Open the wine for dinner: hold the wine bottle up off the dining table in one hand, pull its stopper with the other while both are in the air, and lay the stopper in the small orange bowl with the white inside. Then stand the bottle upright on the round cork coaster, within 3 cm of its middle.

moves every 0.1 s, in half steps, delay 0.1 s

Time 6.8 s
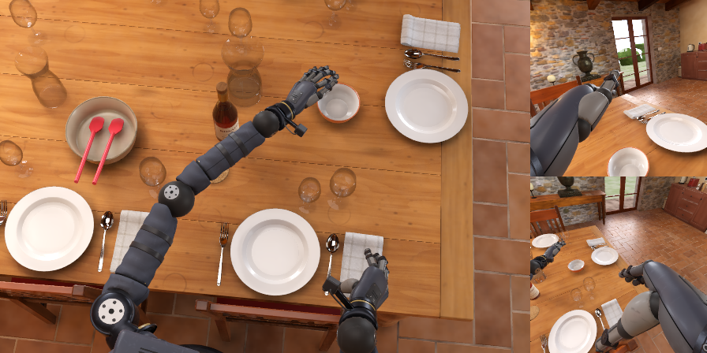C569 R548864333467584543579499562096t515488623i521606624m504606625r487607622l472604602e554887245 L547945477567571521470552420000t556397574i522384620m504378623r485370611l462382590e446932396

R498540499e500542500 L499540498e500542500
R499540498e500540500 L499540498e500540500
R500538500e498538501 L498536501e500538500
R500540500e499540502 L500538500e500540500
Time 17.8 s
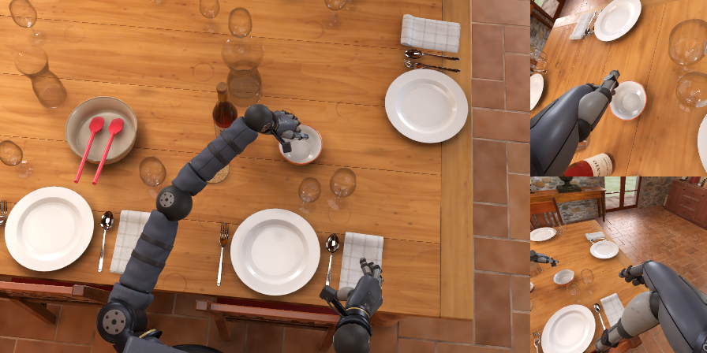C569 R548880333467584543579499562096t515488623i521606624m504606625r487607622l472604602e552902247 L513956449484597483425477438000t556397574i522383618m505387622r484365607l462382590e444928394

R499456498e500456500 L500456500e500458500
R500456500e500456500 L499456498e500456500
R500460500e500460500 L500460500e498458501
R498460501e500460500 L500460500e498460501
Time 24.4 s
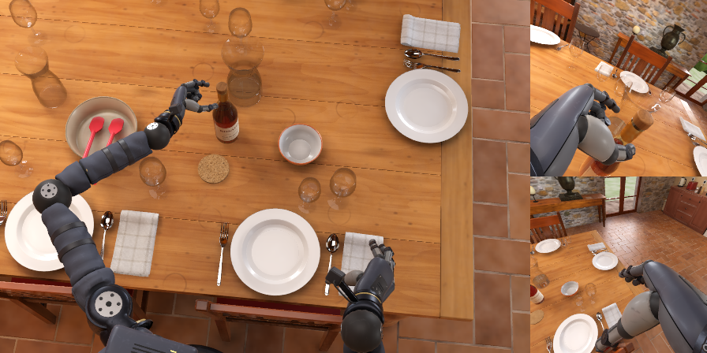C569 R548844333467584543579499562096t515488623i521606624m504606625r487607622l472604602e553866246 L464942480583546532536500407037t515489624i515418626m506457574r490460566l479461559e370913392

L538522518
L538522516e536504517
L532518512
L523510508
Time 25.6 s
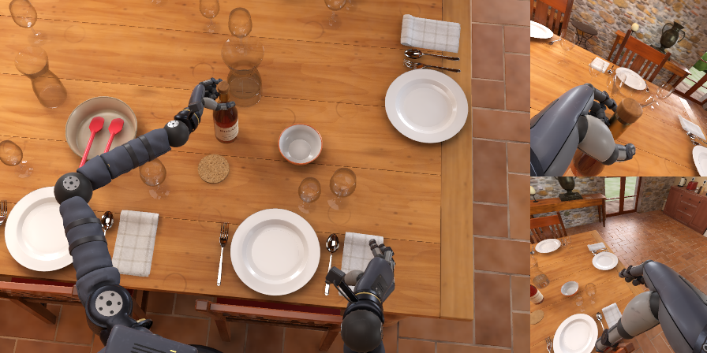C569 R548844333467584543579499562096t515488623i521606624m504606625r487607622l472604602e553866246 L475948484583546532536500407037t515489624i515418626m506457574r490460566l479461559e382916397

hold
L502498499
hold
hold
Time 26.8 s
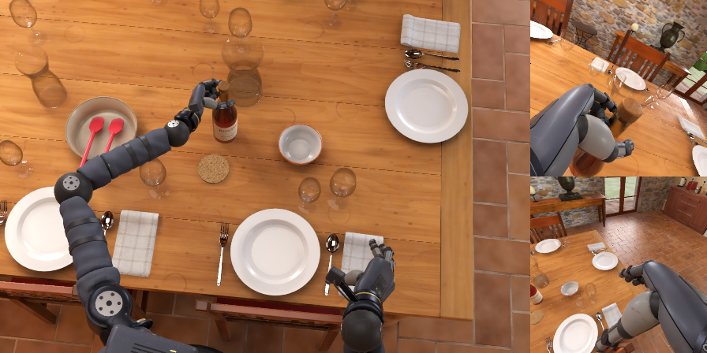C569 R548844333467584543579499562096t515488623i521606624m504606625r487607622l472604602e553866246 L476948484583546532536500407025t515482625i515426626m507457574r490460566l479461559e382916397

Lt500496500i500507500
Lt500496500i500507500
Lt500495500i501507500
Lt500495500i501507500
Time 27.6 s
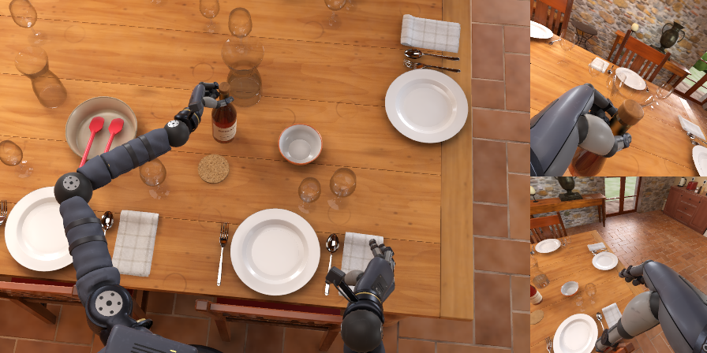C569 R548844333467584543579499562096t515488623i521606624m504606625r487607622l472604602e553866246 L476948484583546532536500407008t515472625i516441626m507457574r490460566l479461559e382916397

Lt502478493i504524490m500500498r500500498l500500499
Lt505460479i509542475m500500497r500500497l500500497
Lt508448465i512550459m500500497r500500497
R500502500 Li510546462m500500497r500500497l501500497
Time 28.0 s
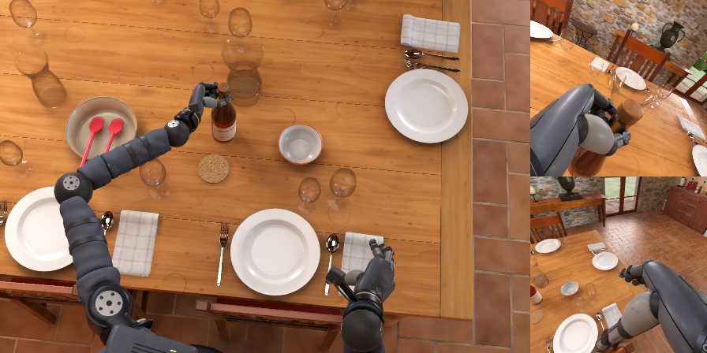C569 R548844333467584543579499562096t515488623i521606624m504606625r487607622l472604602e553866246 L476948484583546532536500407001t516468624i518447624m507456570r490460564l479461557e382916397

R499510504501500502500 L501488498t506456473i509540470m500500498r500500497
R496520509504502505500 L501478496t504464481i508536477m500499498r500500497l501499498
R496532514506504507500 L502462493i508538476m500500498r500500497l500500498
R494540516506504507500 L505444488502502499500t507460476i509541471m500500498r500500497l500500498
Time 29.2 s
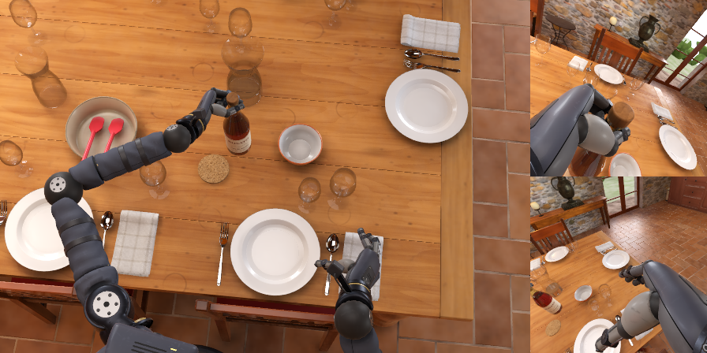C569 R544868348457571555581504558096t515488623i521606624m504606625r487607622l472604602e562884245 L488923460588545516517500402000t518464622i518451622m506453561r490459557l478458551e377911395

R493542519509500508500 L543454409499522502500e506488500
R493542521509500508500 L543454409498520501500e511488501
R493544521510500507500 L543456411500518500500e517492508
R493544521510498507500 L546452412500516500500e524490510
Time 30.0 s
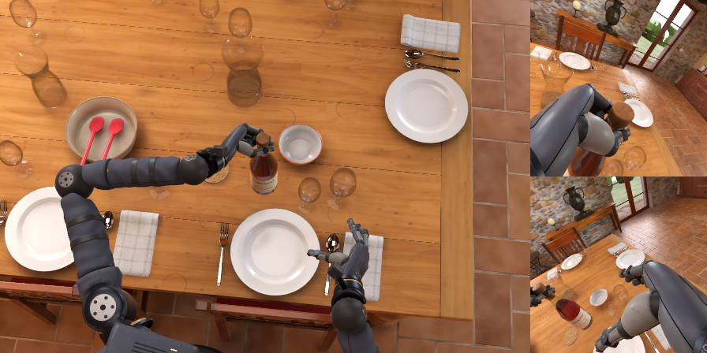C569 R542887359449557564580503560096t515488623i521606624m504606625r487607622l472604602e565900245 L509904421589546497497500400000t518464622i518451622m506453561r490457556l478458551e388905399

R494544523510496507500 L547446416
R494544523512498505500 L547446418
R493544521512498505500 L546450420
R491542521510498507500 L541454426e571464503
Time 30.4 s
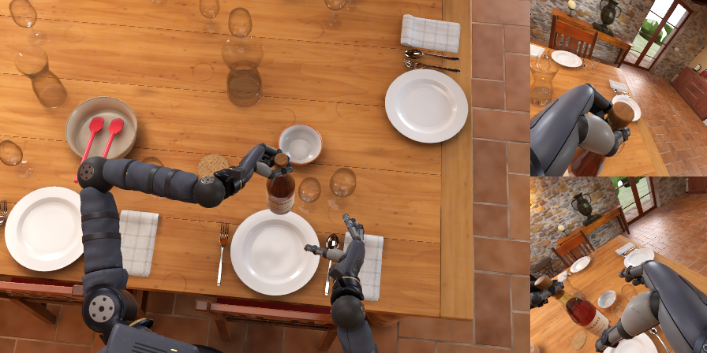C569 R541897365445549567578502562096t515488623i521606624m504606625r487607622l472604602e566909246 L520894403589546497496500400000t518464622i518451622m506453561r490457556l478458551e404899402

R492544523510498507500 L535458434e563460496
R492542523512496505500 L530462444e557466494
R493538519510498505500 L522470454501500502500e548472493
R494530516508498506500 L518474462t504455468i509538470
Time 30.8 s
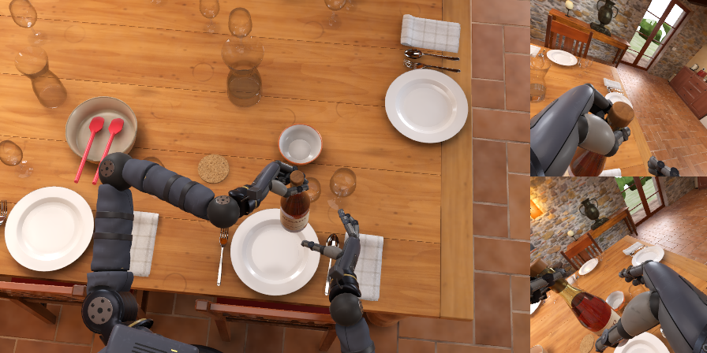C569 R539906370441541570577501564096t515488623i521606624m504606625r487607622l472604602e565918248 L528887391589546497496500400000t519464622i518451622m506453561r490457556l478458551e417892401

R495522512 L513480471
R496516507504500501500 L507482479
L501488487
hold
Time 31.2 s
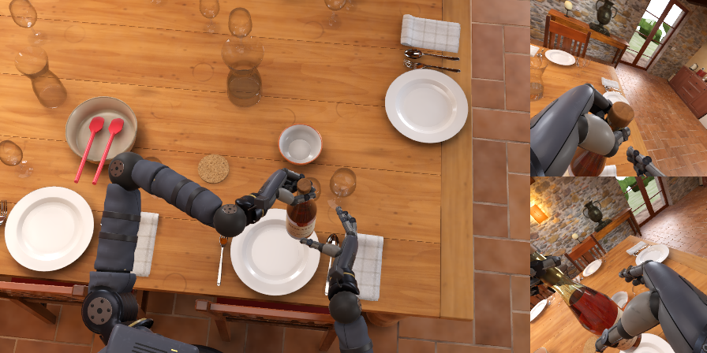C569 R539910372440538570576500565096t515488623i521606624m504606625r487607622l472604602e565921249 L530885386589546497496500400000t519464622i518451621m506453561r490457556l478458551e421890400

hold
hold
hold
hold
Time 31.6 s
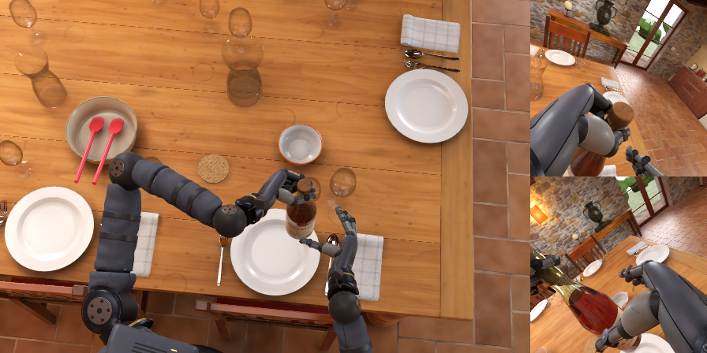C569 R539910373440538571576500565096t515488623i521606624m504606625r487607622l472604602e565922249 L530885387589546497496500400000t518464622i518451621m506453561r490457556l478458551e421890400

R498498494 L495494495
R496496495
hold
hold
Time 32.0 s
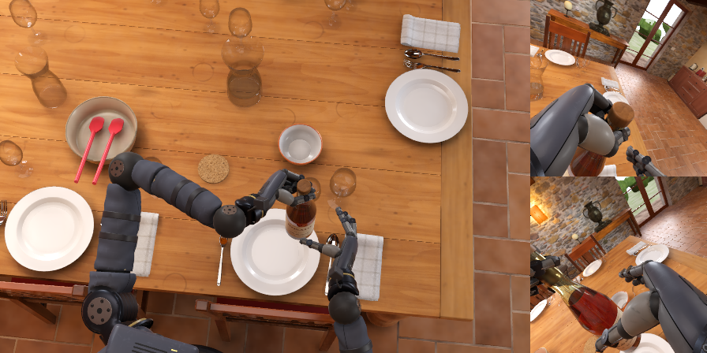C569 R538910372440538571576500565096t515488623i521606624m504606625r487607622l472604602e565922249 L530885386589546497496500400000t518464622i518451621m506453561r490457556l478458551e421890400

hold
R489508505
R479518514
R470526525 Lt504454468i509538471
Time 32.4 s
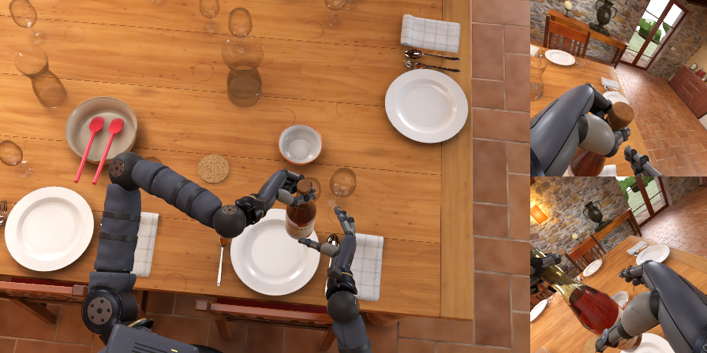C569 R536912374440538571576500565096t515488623i521606624m504606625r487607622l472604602e564923251 L530885386589546497496500400000t518464622i518451621m506453561r490457556l478458551e421890400

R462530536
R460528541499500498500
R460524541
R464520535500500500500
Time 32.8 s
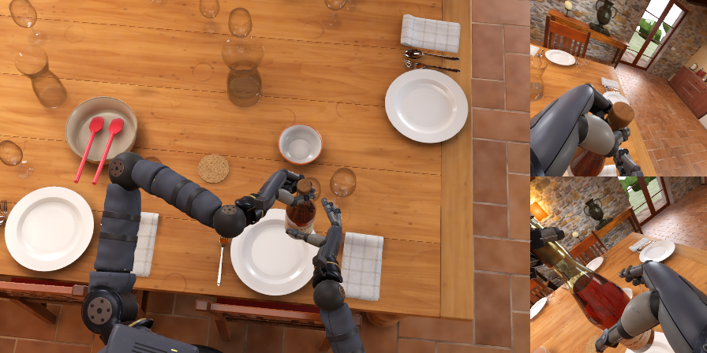C569 R528918383440539570576500565096t515488623i521606624m504606625r487607622l472604602e561927260 L530885386589546497496500400000t518464622i518451622m506453562r490457556l478458551e421890400

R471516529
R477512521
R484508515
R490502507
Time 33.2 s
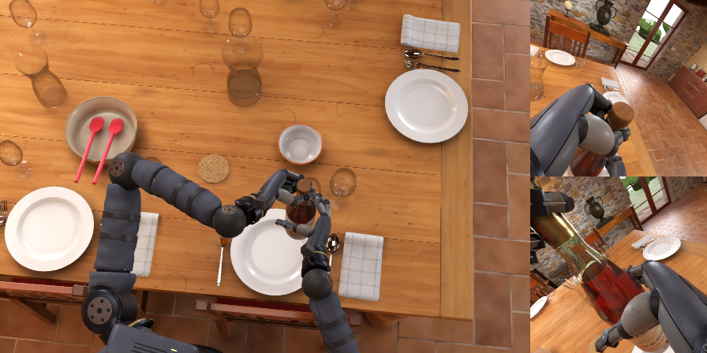C569 R524921388440538570576500565096t515488623i521606624m504606625r487607622l472604602e558929265 L530885386589546497496500400000t518464622i518451622m506453562r490457556l478458551e421890400

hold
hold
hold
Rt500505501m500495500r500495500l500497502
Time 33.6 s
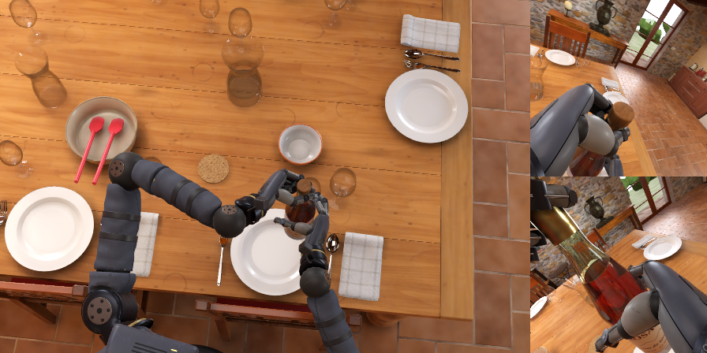C569 R523922389440538570576500565096t515488623i521606624m504606625r487607622l472604602e558930267 L530885386589546497496500400000t518464622i518451622m506453562r490457556l478458551e421890400

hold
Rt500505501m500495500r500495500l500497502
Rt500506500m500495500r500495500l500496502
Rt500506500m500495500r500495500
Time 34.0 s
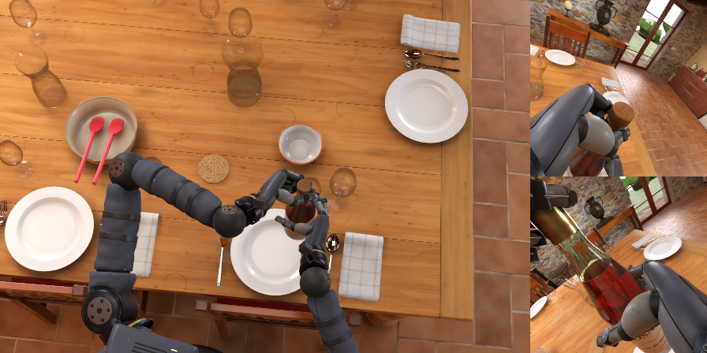C569 R523922389440538570576500565093t515495624i521606624m504600625r488600622l472600605e558930267 L530885386589546497496500400000t518464622i518451622m506453562r490457556l478458551e421890400

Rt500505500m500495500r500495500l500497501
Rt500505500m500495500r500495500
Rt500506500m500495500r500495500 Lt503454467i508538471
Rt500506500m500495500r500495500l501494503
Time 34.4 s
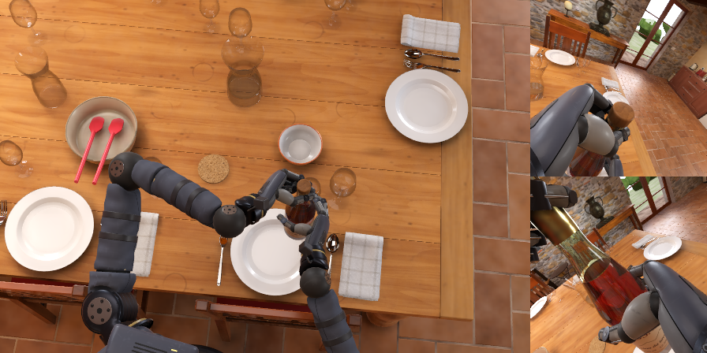C569 R523922389440538570576500565083t515502624i521606624m504593625r488593622l472597606e558930267 L530885386589546497496500400000t518464622i518451622m506453562r490457556l478458551e421890400

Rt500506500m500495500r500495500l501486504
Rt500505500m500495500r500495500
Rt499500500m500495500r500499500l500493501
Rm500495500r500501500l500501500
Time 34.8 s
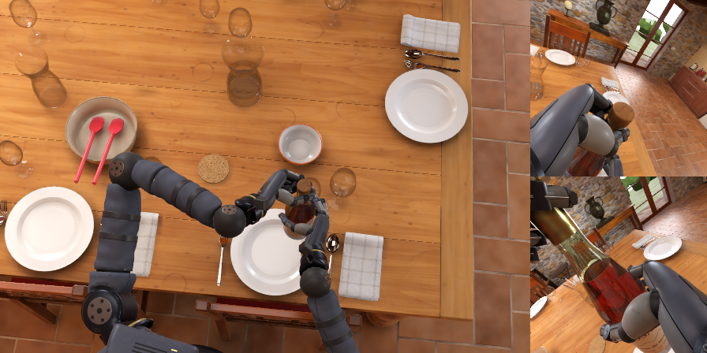C569 R523922389440538570576500565077t515505624i521606624m504588625r488589622l472587609e558930267 L530885386589546497496500400000t517464622i518451622m506453562r490457556l478458551e421890400

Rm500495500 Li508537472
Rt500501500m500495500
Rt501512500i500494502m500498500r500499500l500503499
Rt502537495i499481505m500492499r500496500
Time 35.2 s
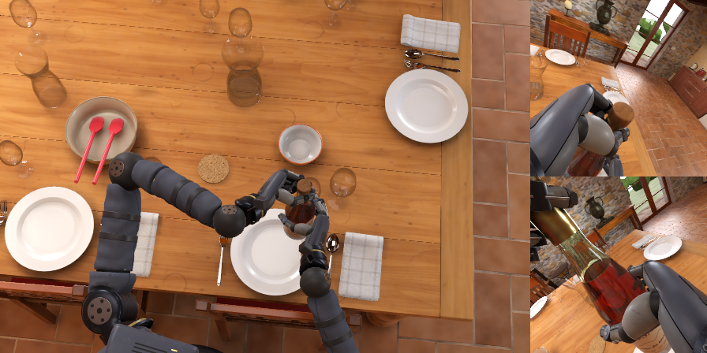C569 R523922389440538570576500565074t515505624i521605625m504584626r488590622l472589609e558930267 L530885386589546497496500400000t517464622i518451622m506453562r490457556l478458551e421890400

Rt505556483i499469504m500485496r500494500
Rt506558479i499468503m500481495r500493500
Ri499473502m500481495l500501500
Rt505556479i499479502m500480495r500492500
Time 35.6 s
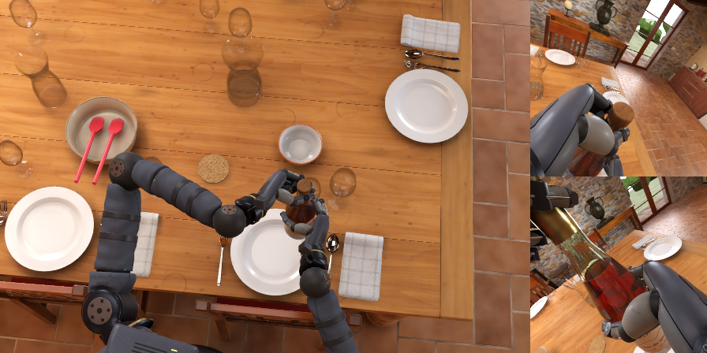C569 R523921389440538570576500565063t515511624i521593627m504584625r487590622l472592608e558930267 L530885386589546497496500400000t517464622i518451622m506453562r490457556l478458551e421890400

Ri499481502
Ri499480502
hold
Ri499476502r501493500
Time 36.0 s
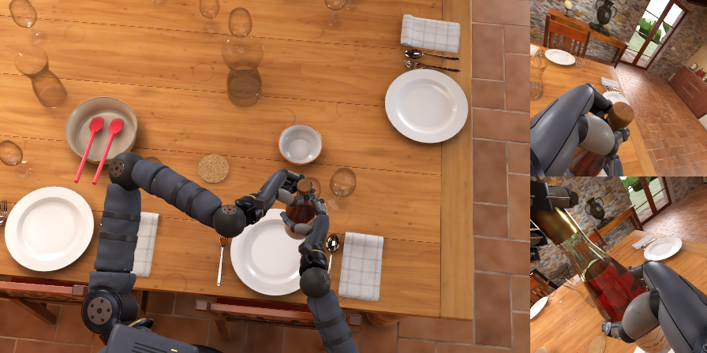C569 R523921389440538571576499565064t515511624i521596627m504584625r487590622l472592608e558930267 L530885386589546497496500400000t517464622i518451622m506453562r490457556l478458551e421890400

L497496497t500473487i503521489m500501501
Lt501500500i500501500m500500501
Ri500479502 Lt500501500i500499500
Lt500501500i500498500
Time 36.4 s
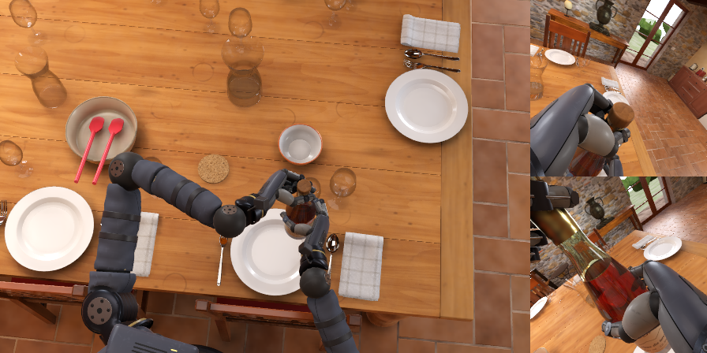C569 R523922389440538570576500565064t515511624i520594627m504584625r487590622l472592608e558930267 L530885386589545497496500400002t517468622i518448623m506453562r490457556l478458551e421890400

Lt500501499i500498499
Rr500491500 Lt500507500i499490500m500502503r500501502l500501501
Lt499518502i498476502m500503508r500503503l501503503
Lt498521502i498472502m500502507r500502506l500502505
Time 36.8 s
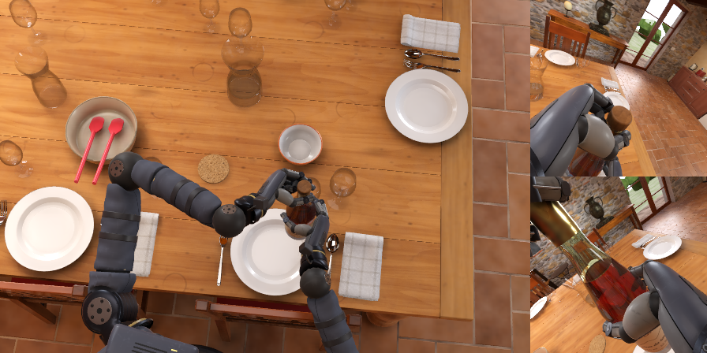C569 R523923389440538571576500565064t514511624i520595627m503584625r487590622l472592608e557931266 L530884386589546497496500400014t517475623i517437624m506455565r490459558l478460552e421890400

Lt498514502i498481502m500501510r500501504
Lm500500507l500500502
Rr501493500 Lm500500507r500500502l500499503
Lm500500507r500501503
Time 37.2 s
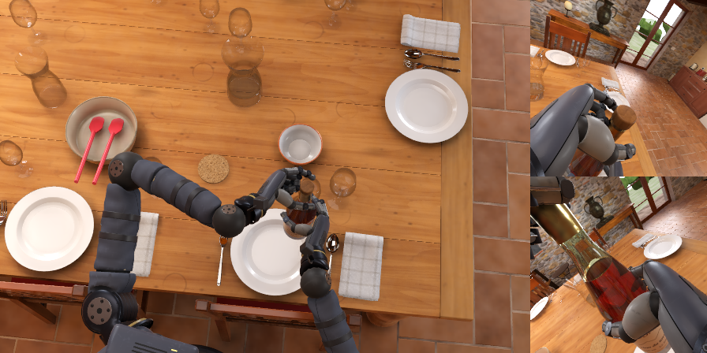C569 R523922389440537570576501565064t515511624i520595627m503584625r487589622l472592608e557931266 L530884386589546497496500400037t515489625i515418626m506456574r490460562l478461556e421890400

Lr500500502l501500502
Lm499500504r500500502l501500501
L499496496500500494500m499500503
L496490495498500486500r500500502l500501501
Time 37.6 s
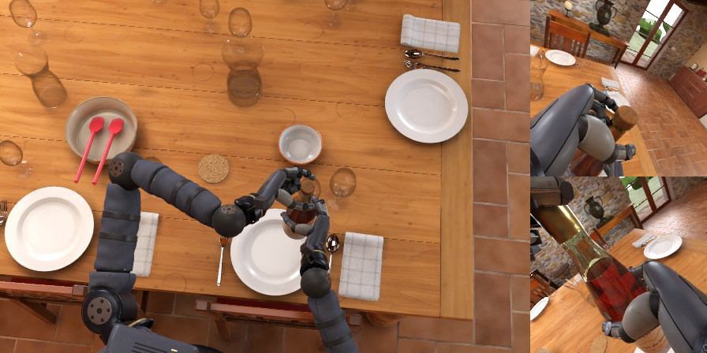C569 R523922389439537571576501565064t515511624i520595627m503584625r487590622l472592608e557931266 L530884386590544497496500400037t515489625i515417626m506457579r490460565l479460559e421890400

L495482495499500482500
Ri501480502r501492500 L495478495500500477500
L495480495498500478500m500501500
L496484495499500482500m500500499
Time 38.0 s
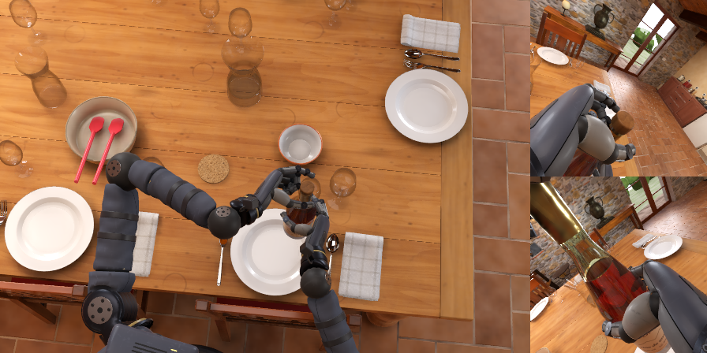C569 R523922389440537571576501565063t515511624i520594627m504584625r487590622l472592608e557931266 L529880386595530496496499400037t515489625i515417626m506457580r490460566l478461560e418893401

L496488495499498488500m501500498
Rt505556479i501481502m501480496r501491500 Lm501500497
hold
Rr500490500 Lm500501496
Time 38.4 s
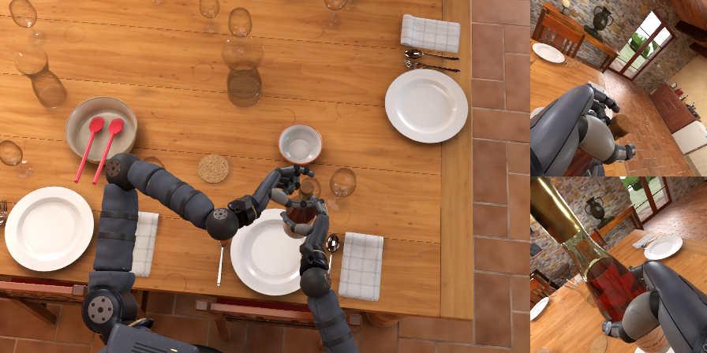C569 R523922389440537571576500565063t515511624i520594627m504585626r487590622l472592608e557931266 L529878386597525497497499400037t515489625i515417626m507457577r490460566l478461560e418894401

Lm500500496
Lt500496500i500505500m500500498
hold
Li500505500
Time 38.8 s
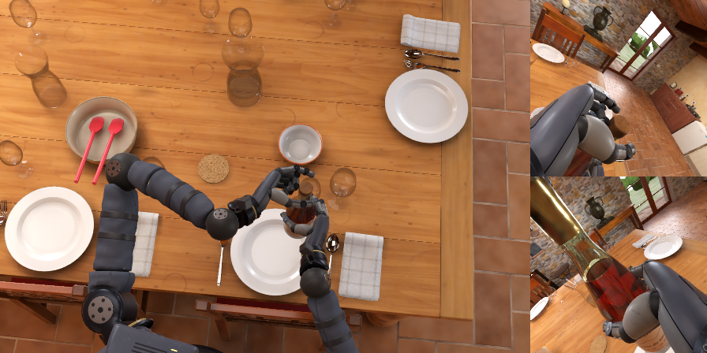C569 R523922389440537571576500565063t514511624i520594627m504585626r487590622l472592608e557931266 L529878386597525497497499400033t515487625i515421626m506457574r490460566l478461560e418894401

Lt500496500i500505500
Li500506500
Lt500496500i500506500
Lt500495500i500506500
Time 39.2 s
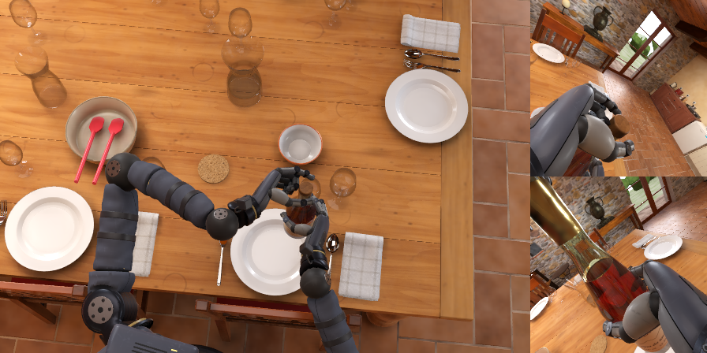C569 R523922389440537571576500565063t514511624i520594627m504585626r487590622l472592608e557931266 L529878386597525497497499400027t515483625i515427626m507457574r490460566l478461560e418894401

Lt500495500i500506500
Lt500495500i500506500
Lt500495500i500506500
Ri501482502r501489500 Lt500494500i501506500
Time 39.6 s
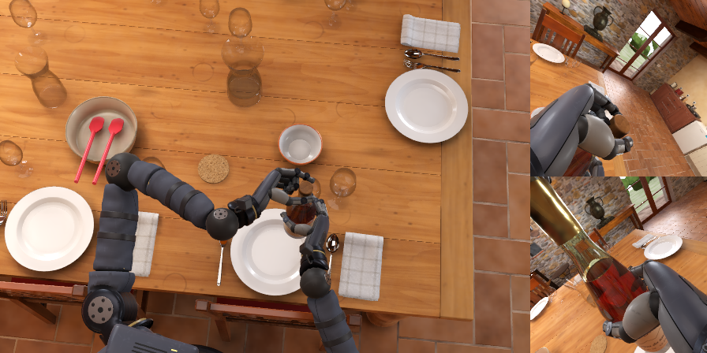C569 R523922389440537571576500565063t514511624i520594627m504585626r487590622l472592608e557931266 L529878386597525497497499400016t515477625i515435626m507457574r490460566l478461560e418894401

Lt500494500i501507500
Lt500499500i501506500
Lt500488497i501511496r500500499
Lt503465486i506531484m500500498r500500498l501499498
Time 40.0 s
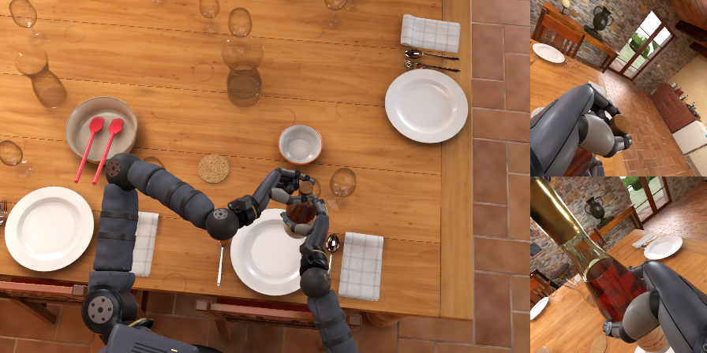C569 R523922389440537571576500565063t514511624i521594627m504585626r487590622l472592608e557931266 L529878386597525497497499400011t515474625i516440626m507457574r490460566l478461559e418894401

Lt507449470i511545467m500500497r500500497
Lt508445465i512547463m500500497r500500497l501499497
Rt508556479 L499498496502500499500t508447466m500500497r500500497
R499496496 L499494496t507449467i511545465m500499498r500500497l500500498
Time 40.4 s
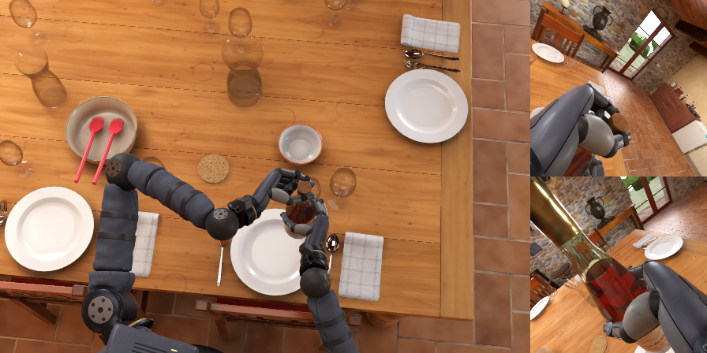C569 R523922389439537570576500565063t513511624i521594627m504585626r487590622l472592608e558930267 L529878386597525497497500400005t517468623i517443623m506453567r490460563l479460556e418894401

R499500496 L499490498t506451468m500500499r500500497l500500498
R499502496 L499484498t506453469r500500497l500500498e501488498
R499506498 L497478497e499482496
R499512498 L495472495r500499497l500499498e501482496
